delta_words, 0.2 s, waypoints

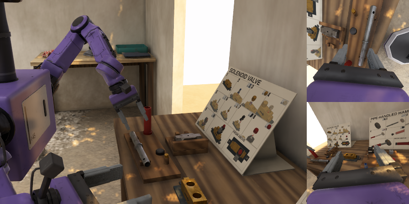R -42 299 417, 84 7 53, 53 2 -85, 94. L -60 386 923, 42 90 -10, -89 39 -25, 61. Base. Camera 1329, 0 32 95, 100 0 0

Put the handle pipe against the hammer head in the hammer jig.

R right 0 L left 1 down 29 ccw 1 close 24 B500500500
